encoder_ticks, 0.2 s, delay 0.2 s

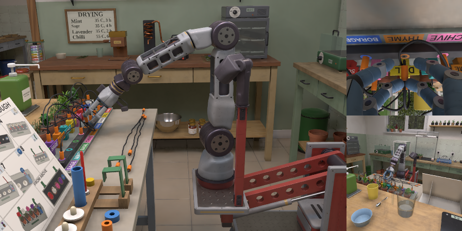R joints -10 -8 123 -18 21 -67, 810 59 877, 70 1 -71, -1 100 0, 29, tips 18 -23 147, 18 23 146, -18 9 144, -18 -8 144. Torso joints 77. Base. Camera 437 1382 1295, 3 -95 -30, -100 -2 -2
1938,1959,3453,1844,2285,1288,29,18,-23,147,18,23,146,-18,9,144,-18,-8,144,77,0,0,2048

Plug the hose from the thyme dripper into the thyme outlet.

1939,1966,3474,1820,2253,1316,29,18,-23,147,18,23,146,-19,-4,138,-18,4,137,77,0,0,2048
